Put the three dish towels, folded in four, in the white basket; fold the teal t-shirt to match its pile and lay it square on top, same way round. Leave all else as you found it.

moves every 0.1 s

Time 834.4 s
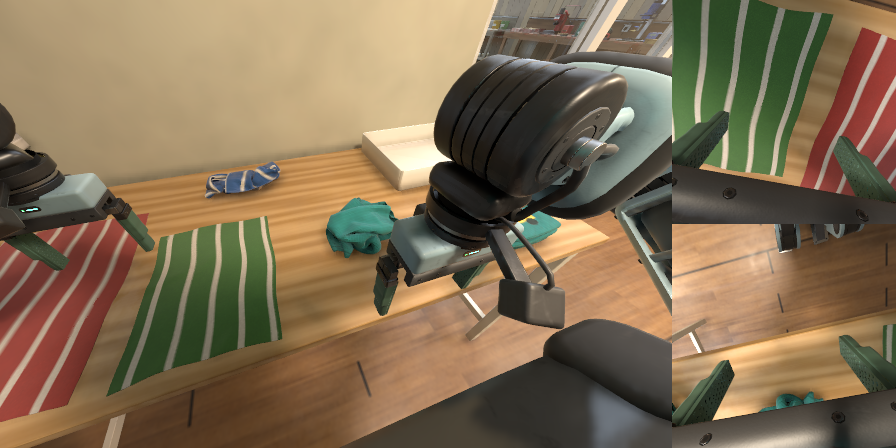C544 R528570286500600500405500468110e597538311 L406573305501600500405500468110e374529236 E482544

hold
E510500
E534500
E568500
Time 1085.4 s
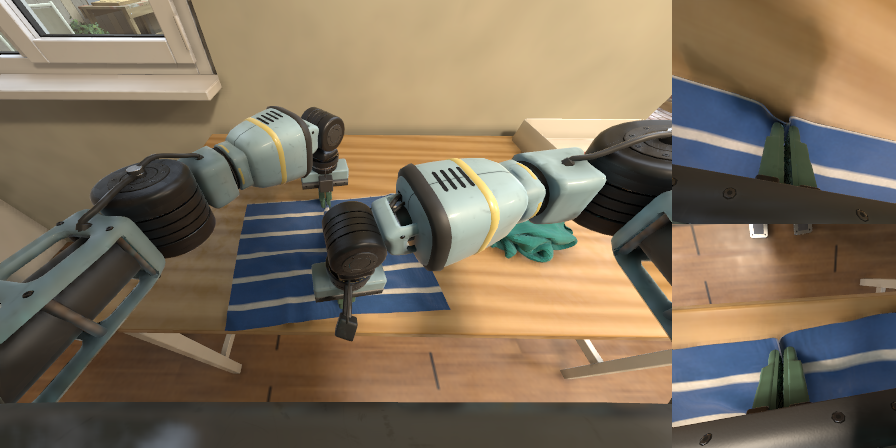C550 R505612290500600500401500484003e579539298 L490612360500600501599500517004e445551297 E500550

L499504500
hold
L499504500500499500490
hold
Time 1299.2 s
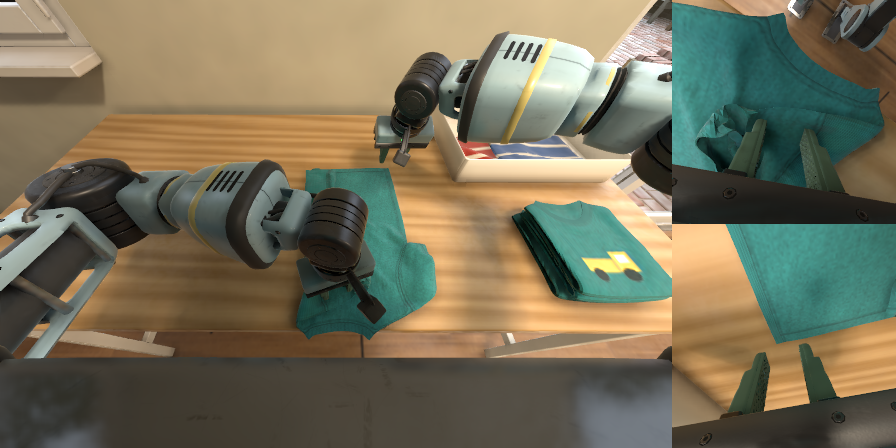C555 R533595364499594534400500498032e591531295 L499609286501600500407501464036e423558296 E500555

hold
hold
L500501500
hold
hold
L500502500
hold
L500501500
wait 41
L500501500500500500510
hold
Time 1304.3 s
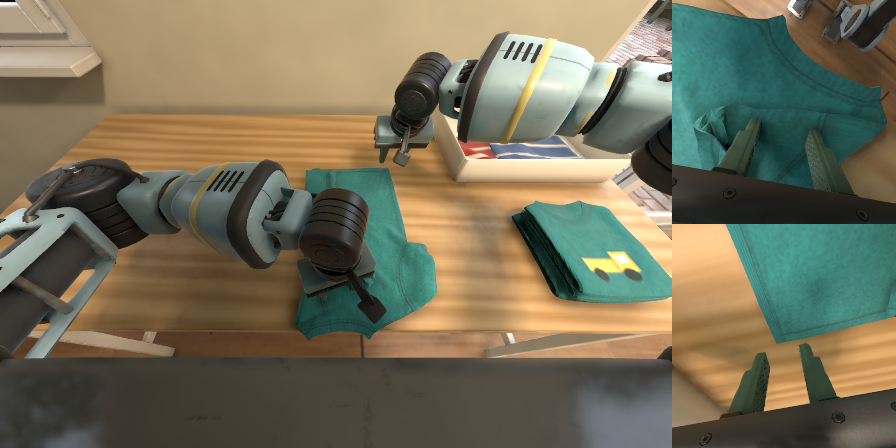C555 R533595364499594534400500498032e591531295 L499609286500600500407500464050e423558296 E500555

hold
L500501500
L500501500500500500510
hold
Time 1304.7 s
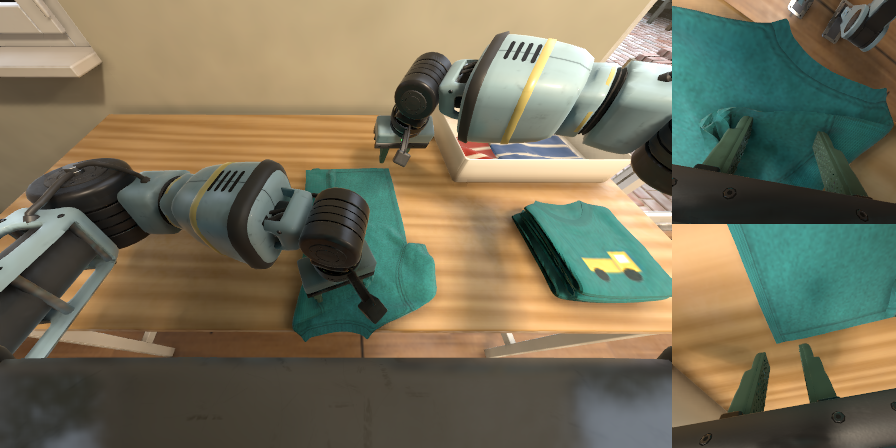C555 R533595364499594534400500498032e591531295 L499609286500600500407501465067e423558296 E500555

L500501501
hold
L500501500
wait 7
L500501500500500500511
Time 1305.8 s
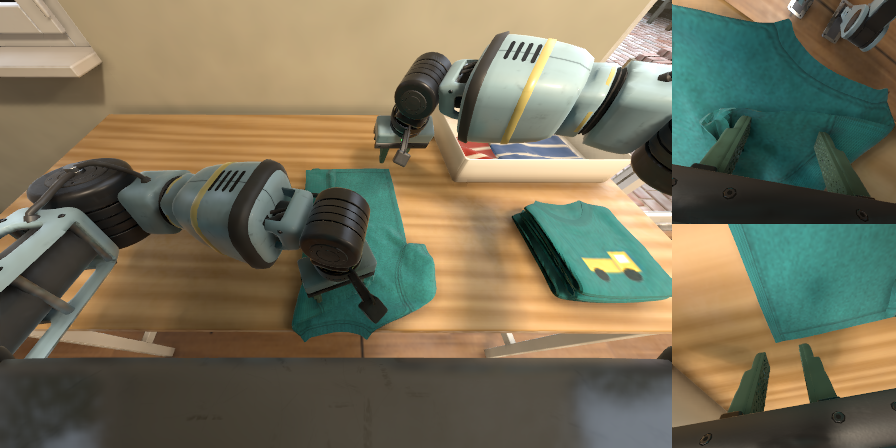C555 R533595364499594534400500498032e591531295 L500609286500600500406500465068e423558296 E500555

L501501501
L502501501500500500514
L502501501
L502501501500500500511
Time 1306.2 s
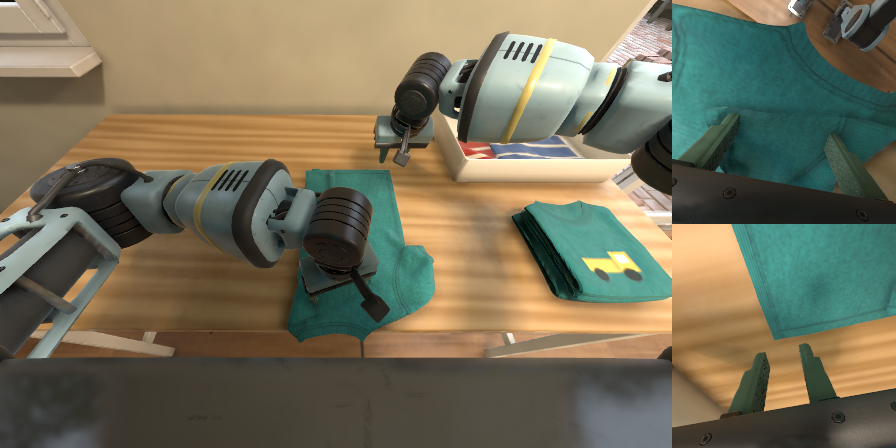C555 R533595364499594534400500498032e591531295 L500609286500600500406500465096e424558296 E500555

L502501501
L502501501500499500510
L503501502
L503501501
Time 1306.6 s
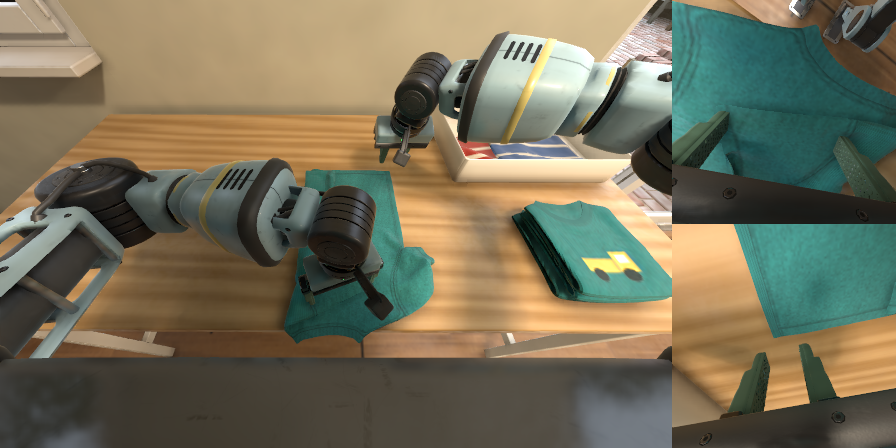C555 R533595364499594534400500498032e591531295 L501609287500600500407500464110e425558296 E500555

hold
hold
hold
L500497500
L500493501
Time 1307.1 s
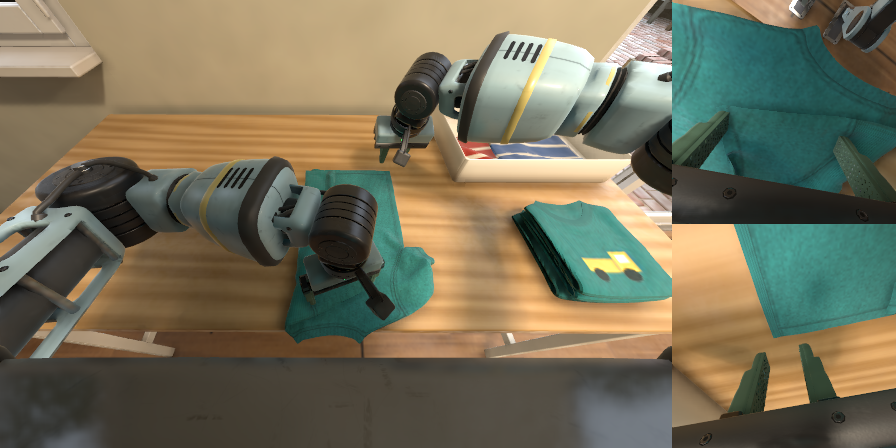C555 R533595364499594534400500498032e591531295 L502608287500600500407500464110e425557296 E500555

L500487501
L500482500500501500490
L500478501500504500500
L500476503500508500473
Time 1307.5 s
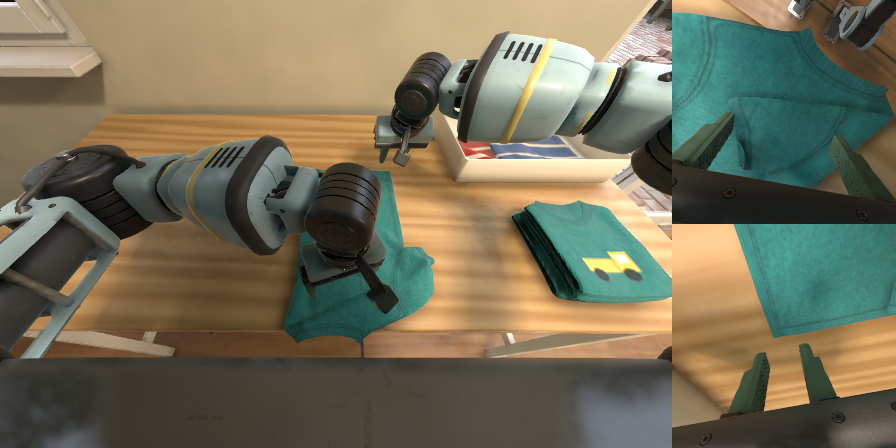C555 R533595364499594534400500498032e591530295 L502600287500600500405500468093e425554297 E500555

L500476505500512500500
L500479505500514500500
L500487503500509500500
hold
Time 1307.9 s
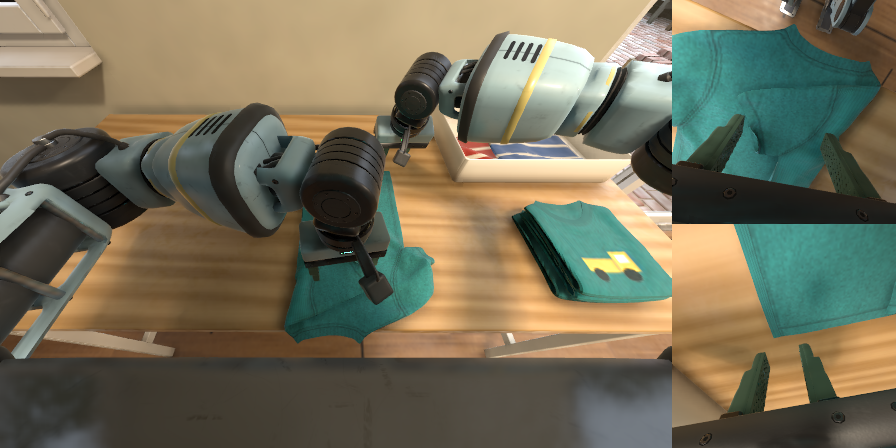C555 R533595364499594534400500498032e591530295 L502593289501600500402501483080e426549298 E500555

hold
hold
R500501500 L509500500501501500495
R500503500 L519500500503502500484
R500504500 L526500500504503501500
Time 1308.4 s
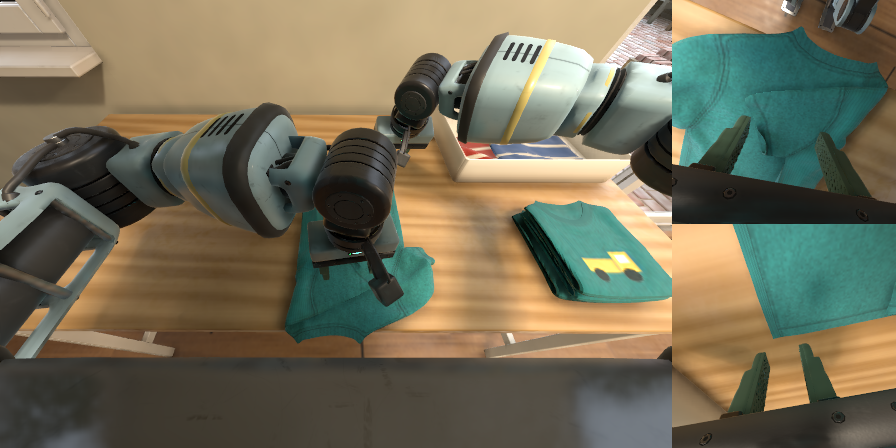C555 R533595364499594534400500498032e591531295 L506593289501600502401501484064e430548298 E500555

R500504501 L530501500505504501490
R499504501 L533501500505505500500e534493500
R499504500 L534501500505505500490e535493498
R499505500 L534501499505504500500e533493497
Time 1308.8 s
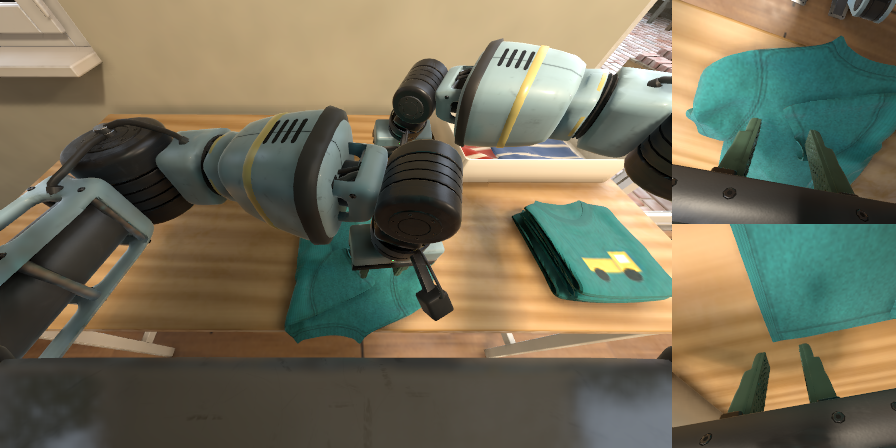C555 R533597364499594534400500498032e590532295 L520593289499600509400500491044e445546298 E500555

R499505501 L533502499505504500495
R499506501 L530505500504503500500
R499506501 L527507500504503500497
R499508500 L524510500503503500500
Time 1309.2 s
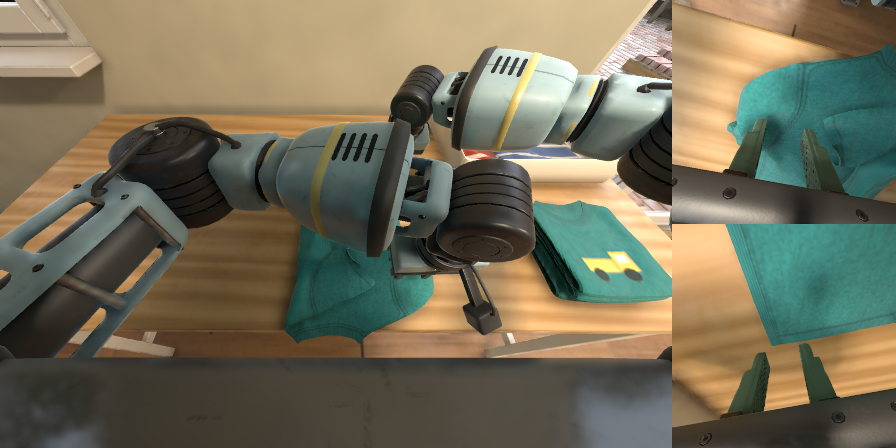C555 R533599364499594534400500498032e589533296 L533595289499599515400500496036e458545296 E500555

R499508501 L522512500503502500500
R499508501500501500500 L517513500503501500500
R499508501 L513513500
R500508501 L508513500
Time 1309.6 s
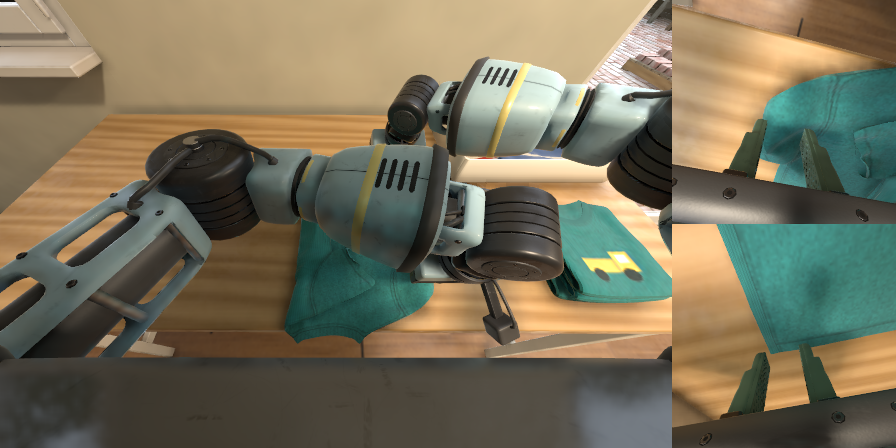C555 R532603365500594534400500499032e589535296 L541601289499598519400499498036e466547294 E500555

R500508501 L504513500500501499497e502512498
R500507501 L502511499e499511499
R499506501 L500509500500500500500e500507499
L500506500
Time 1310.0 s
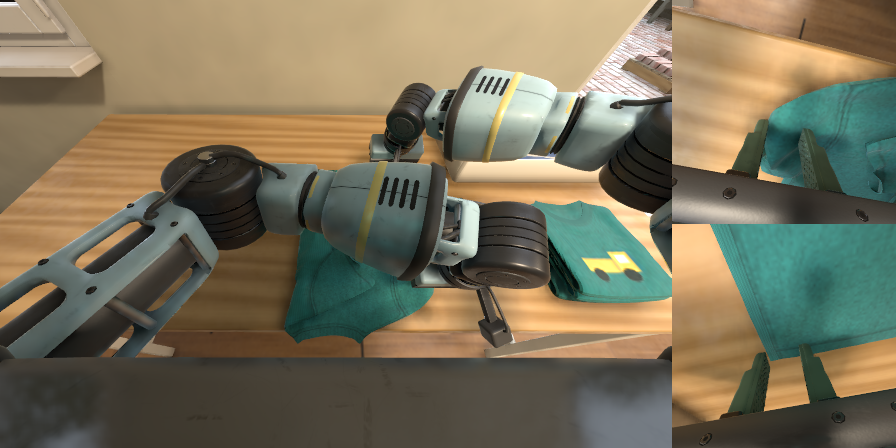C555 R532606365500594534400500499032e588537296 L542605290500598519400500499033e466551293 E500555

hold
hold
hold
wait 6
R500501500
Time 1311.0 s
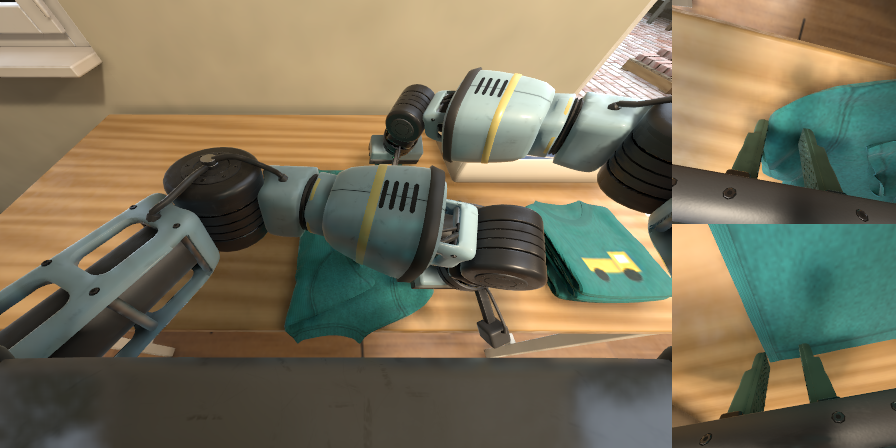C555 R532606365500594534400500499032e588537297 L542606289500598519400500499033e466551293 E500555

L500501500
R500503500 L500502500
R500504500 L500504500
R500504501 L500504500
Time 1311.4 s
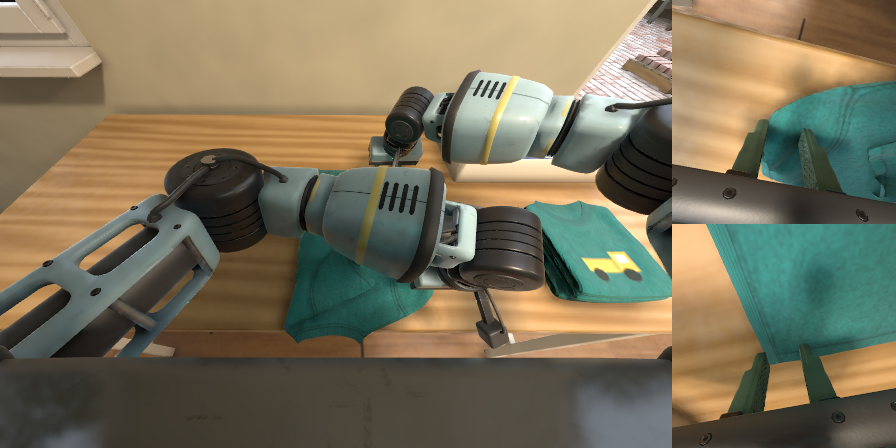C555 R532607365500594534400500499032e588538297 L542607289499598519400500499033e466552293 E500555

R500504501 L500504500
R500504501 L499504500
R501504501 L499504500
R500504501500499500500 L500504500
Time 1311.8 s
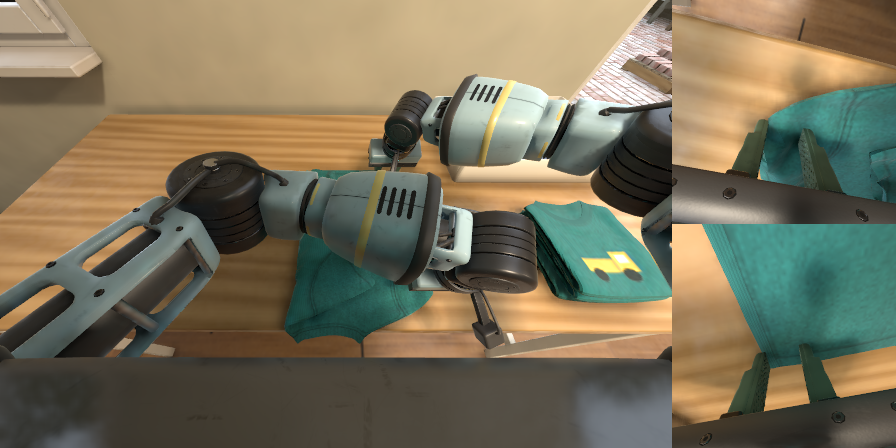C555 R532609366500594534400500499032e587539297 L542609290499598519400500499033e466553293 E500555

R500504500500499500497 L500504500
R500500500500500500496 L500500500
hold
hold
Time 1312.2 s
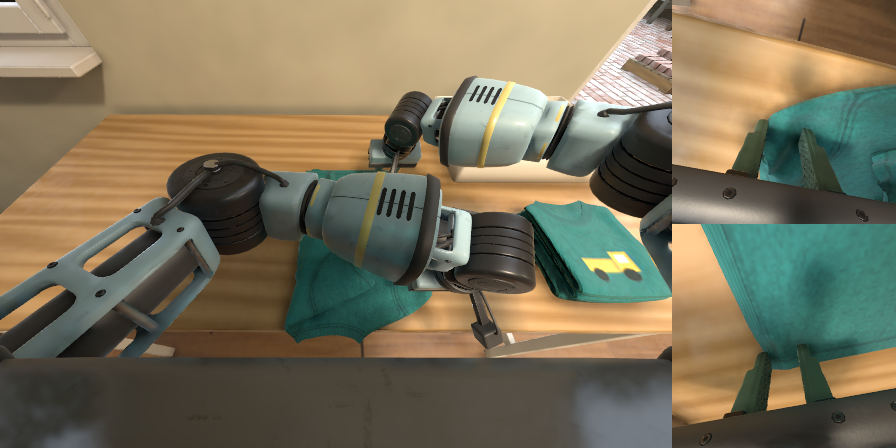C555 R532609366499594534400500498028e587539297 L542609290499598519400500499033e466553293 E500555

hold
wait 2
R500501500500500500503
L500501500
R500502500 L501502500
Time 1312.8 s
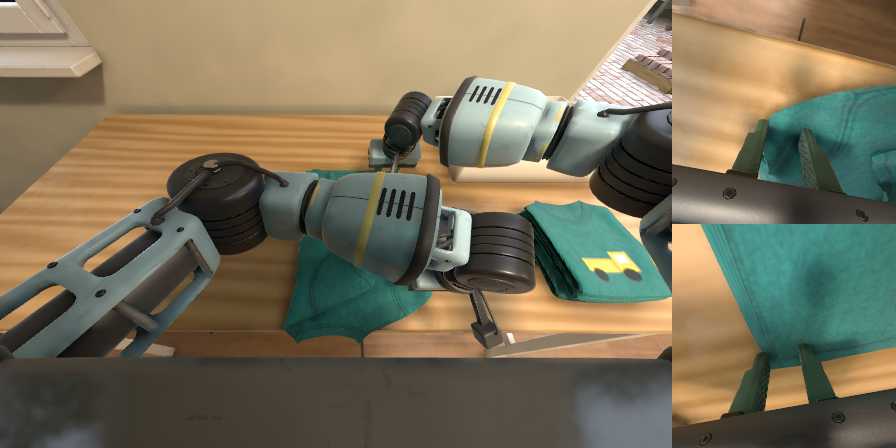C555 R532609366499594534400500498031e587539297 L542609290499598519400500499033e466553293 E500555

L501503500
R500503501 L500503500
L500504501
R500503500499500500494 L500504501500500500494
L499503501
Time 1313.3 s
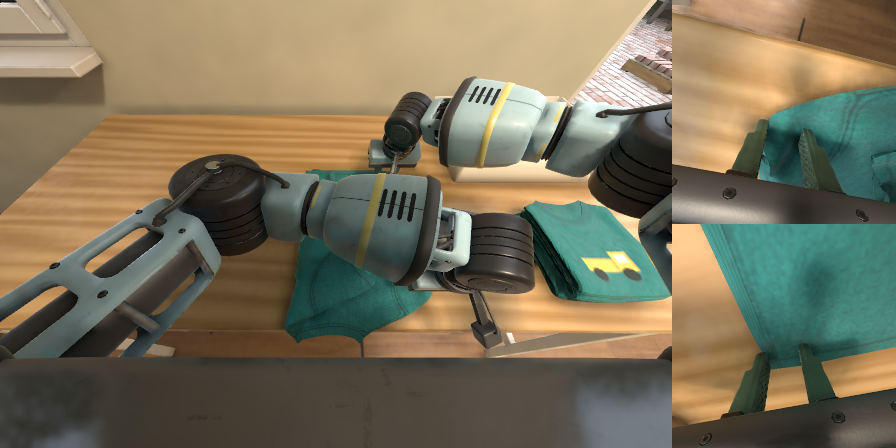C555 R532610366499594534400500498031e587539297 L542610290499598519400499498030e467553293 E500555

R499504501500500500490 L498503500500500499490
R498504501 L497503500
R497504500500500500491 L497503500500500500494
R497504500 L497503501
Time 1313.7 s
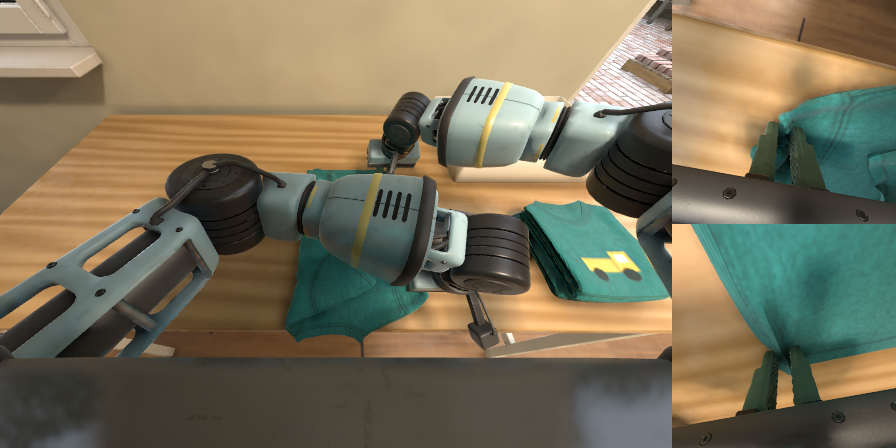C555 R531610366499594534400500498012e587540297 L541610290500598520400500499014e465553293 E500555

R497504500499500500488 L497503501500500500493
R496504500 L496503501500500500493
R495504500 L495503501
R495504500 L495503501
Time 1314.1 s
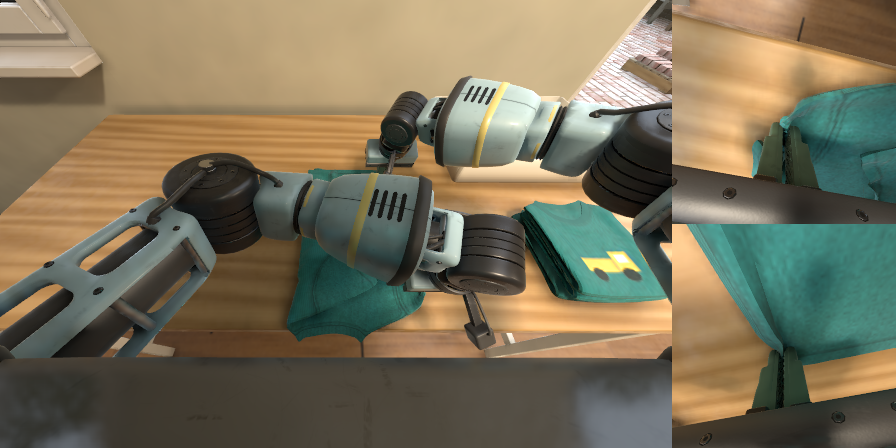C555 R530610366499594534400500498003e585540298 L539610290500598520400500499006e464553294 E500555

hold
hold
R499504500500500500500
hold
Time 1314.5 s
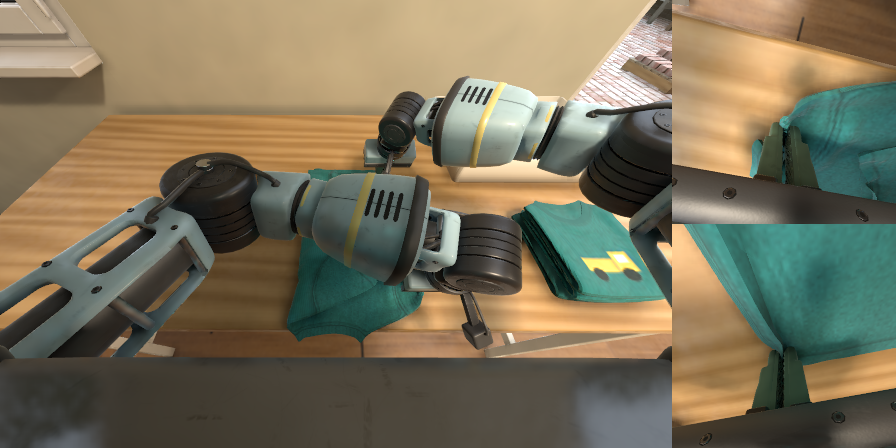C555 R529610366499594534400500498003e585540298 L539610290500598520400500499006e464554294 E500555

hold
R499501500499500499500 L497499501499500499500
R498499499499500498500 L496495501499500498500
R497496500500501496500 L495491501499500497500
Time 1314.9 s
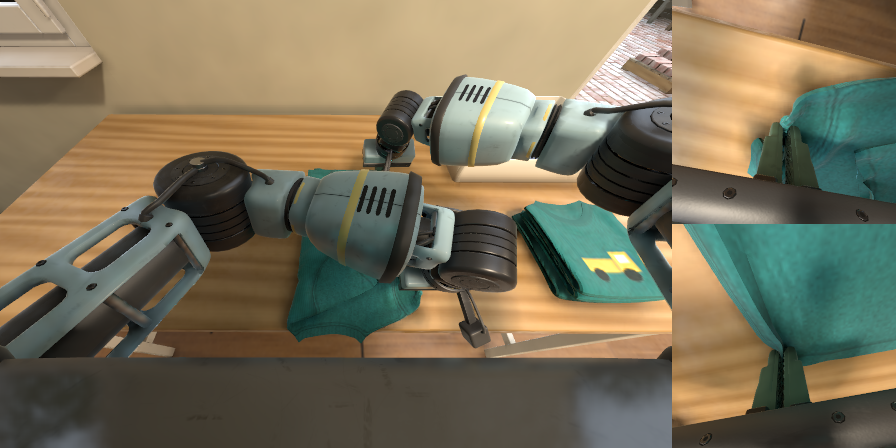C555 R529609366501594534400502499003e584539298 L538608290502598519400502499006e462553294 E500555

R497493500500501495500 L495487500499500496500
R497492499500501495500 L493487499499501494500
R497493499501501494500 L491488500498501494500
R497494500501501493500 L490489500498500493500
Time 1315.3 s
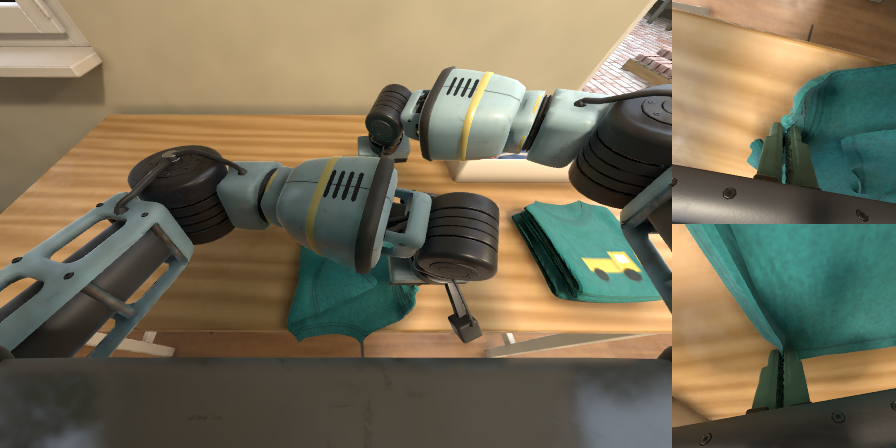C555 R527606366510593535401510500003e580537299 L535603290510598517401511500005e455553296 E500555

R496495500501501493500 L489490500499500492500
R496495500501501493500 L488492500499501492500
R495495500501502493500 L487493500499501492500
R495497500501502493500 L486495500499501492500
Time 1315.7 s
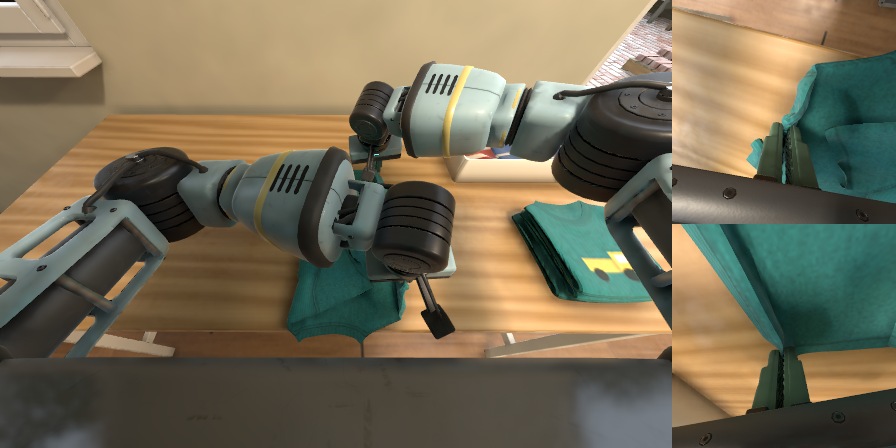C555 R526604366519592536402519502003e574535300 L530599289521596516402522500005e443554297 E500555

R495498500501501493500 L486497500499501492500e470503501
R495499500501501493500 L486498500499501492500e471505499
R495499500502501494500 L486498500499500492500e471510497
R496499500502501494500 L487499500498500491500e470510496
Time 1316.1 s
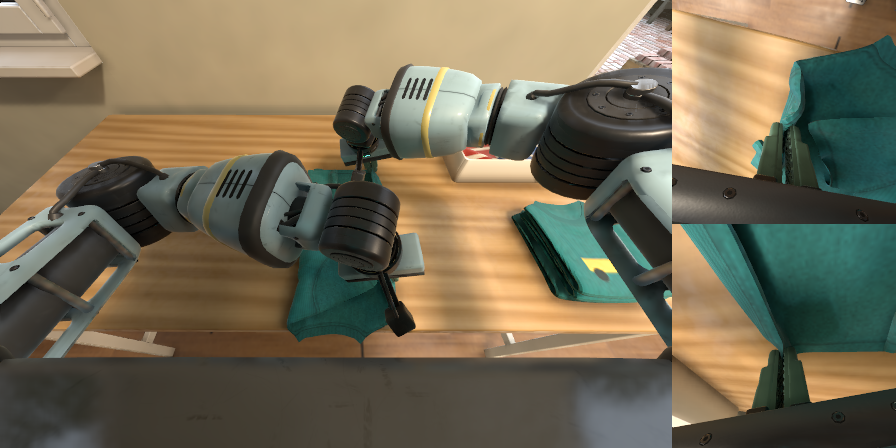C555 R524603366529588538405530504003e567535300 L523598289535593514406535501005e431557297 E500555

R496499500501501494500 L488499500498501492500
R496499499501501494500 L489499500499501494500
R496500499501501496500 L491499500500501495500
R498500500 L495500500
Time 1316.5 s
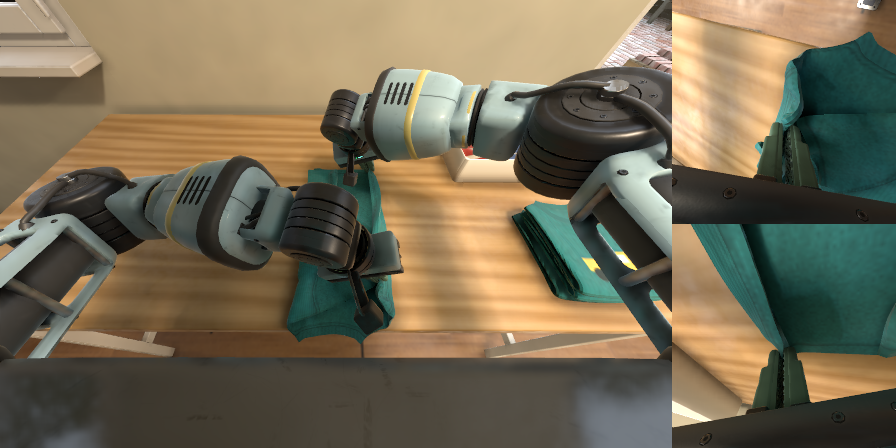C555 R522603366536585538407536506003e562535300 L519598289543589513410543502005e420560295 E500555

R500500501500500499500 L498501500
hold
hold
hold
R498501499500500499500 L498500500499500498500
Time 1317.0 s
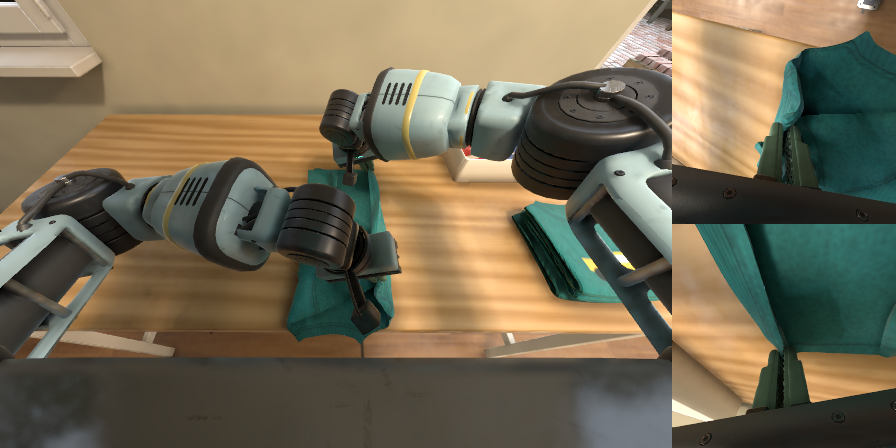C555 R522603366536585538407537506003e561535300 L518598289543589512410543502005e419561294 E500555

R497501499501501497500 L495500500499500496500
R496500500501501495500 L493500500499500495500
R495500500501501494500 L493500499498500493500
R495501500501501494500 L492501499498501492500
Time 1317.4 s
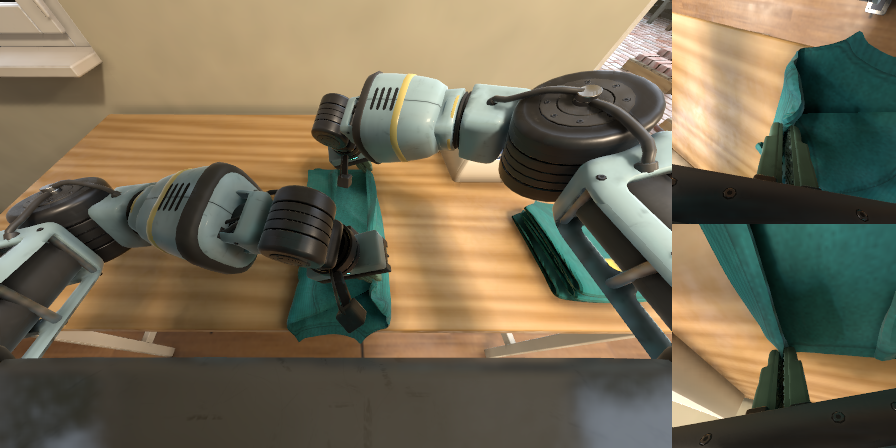C555 R520603366542582539410542507003e556536300 L516598289550586511414550501005e413564292 E500555

R494501499501501494500 L492502500498501493500
R495501499501501494500 L492503500498501493500
R495502500502501493500 L492504499498501492500
R495503500502501493500 L492504500499501492500
